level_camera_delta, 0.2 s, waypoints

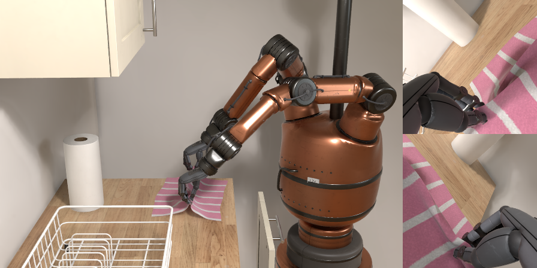R -44 734 1714, -8 100 0, -100 -8 -1, 0, tips 12 30 105, 16 41 105, 3 40 105, -11 38 102. L -52 731 1482, -9 100 0, 100 9 4, 0, tips 13 -30 106, 21 -42 105, 5 -41 107, -11 -38 102. Camera 1694, 0 33 94, 100 1 0

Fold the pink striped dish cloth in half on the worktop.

R489463498500500511500t502523490i501488495m501494497r500500500 L489461498500502511500t502474489i495513494m499510494r500500500
